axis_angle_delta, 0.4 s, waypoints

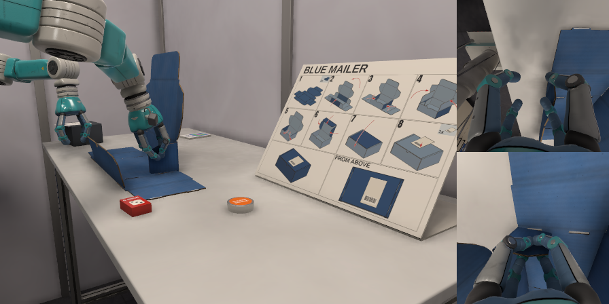R 551 -88 52, 30 -1 -95, -62 76 -20, 0, tips 0 -6 121, 7 0 122, 0 7 123, -7 0 122. L 405 223 61, 3 -18 -98, 71 70 -11, 57, tips 0 35 123, 35 0 123, 0 -35 123, -27 0 121. Base. Camera 247 -930 244, 50 84 -21, 85 -52 -2

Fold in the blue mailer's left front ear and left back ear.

right position: -0.2 0.2 -0.6; rotation: -0.15 0.94 0.30 1.5; thumb: 0.0 2.4 -1.9; index: -3.5 0.0 -3.4; middle: 0.0 -3.7 -3.6; ring: 3.4 0.0 -3.2
left position: 5.9 -1.8 -0.9; rotation: 0.02 0.97 -0.26 1.0; gripper: 5.8; thumb: 0.0 0.0 0.1; index: 0.0 0.0 0.0; middle: 0.0 0.0 0.0; ring: -1.5 0.0 0.3
base: 0.0 0.0 0.0
